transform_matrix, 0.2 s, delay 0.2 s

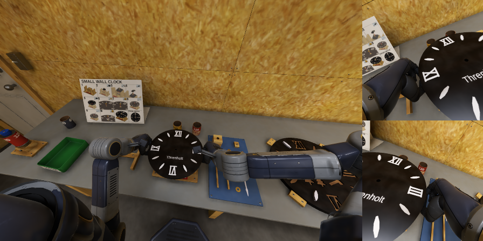R 404 -44 120, 3 31 -95, 100 -10 0, 0, tips 16 41 106, 19 50 107, 7 45 63, -10 43 56, -22 42 51. L 403 202 121, 3 -31 -95, -100 -10 0, 0, tips 16 -41 106, 19 -50 107, 6 -45 63, -10 -43 56, -22 -42 51. Base. Camera 114 12 635, 70 10 -70, 15 -99 0
right matrix: 0.092 0.995 0.028 0.404 0.945 -0.096 0.313 -0.044 0.314 -0.003 -0.949 0.120; gripper: 0.000; thumb: 0.016 0.041 0.106; index: 0.019 0.050 0.107; middle: 0.007 0.045 0.063; ring: -0.010 0.043 0.056; little: -0.022 0.042 0.051
left matrix: 0.095 -0.995 0.028 0.403 -0.945 -0.099 -0.313 0.202 0.314 0.003 -0.949 0.121; gripper: 0.000; thumb: 0.016 -0.041 0.106; index: 0.019 -0.050 0.107; middle: 0.006 -0.045 0.063; ring: -0.010 -0.043 0.056; little: -0.022 -0.042 0.051
base: 0.000 0.000 0.000

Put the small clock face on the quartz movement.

right matrix: 0.081 0.996 0.034 0.401 0.948 -0.088 0.306 -0.041 0.308 0.007 -0.951 0.110; thumb: 0.021 0.058 0.095; index: 0.024 0.035 0.096; middle: 0.007 0.044 0.064; little: -0.022 0.042 0.052
left matrix: 0.085 -0.996 0.033 0.401 -0.946 -0.091 -0.312 0.199 0.314 -0.004 -0.949 0.109; gripper: 0.001; thumb: 0.020 -0.058 0.094; index: 0.023 -0.035 0.095; middle: 0.006 -0.045 0.064; ring: -0.010 -0.042 0.057
